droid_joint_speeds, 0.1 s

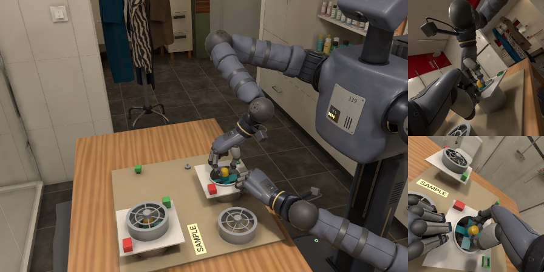R joints 106 27 -113 126 59 -86 121, 462 -86 99, 0 1 -100, 95 -31 0, 16, tips 15 31 124, 25 62 125, 6 62 125, -10 42 56, -22 42 51. L joints 19 39 -42 118 97 -24 -53, 436 -14 85, 26 -72 -64, -22 60 -77, 0, tips 21 -44 80, 17 -49 125, 6 -44 74, -10 -40 66, -22 -39 60. Torso joints 647. Base. Camera 837 703 757, -31 -80 -52, -93 37 -2

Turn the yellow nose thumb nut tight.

[-0.12, -0.58, 0.16, -0.75, 1.04, -0.85, 1.59, 0.98, 0.000, 0.000, 0.000, 0.000, 0.000, 0.000, 0.000, 0.000, 0.000, 0.000, 0.000, 0.000, 0.000, 0.000, 0.000, 0.01, 0.01, 0.00, 0.01, -0.01, 0.00, 0.02, 1.00, 0.000, 0.000, 0.000, 0.000, 0.000, 0.000, 0.000, 0.000, 0.000, 0.000, 0.000, 0.000, 0.000, 0.000, 0.000, -0.005, 0.000, 0.000, 0.00]
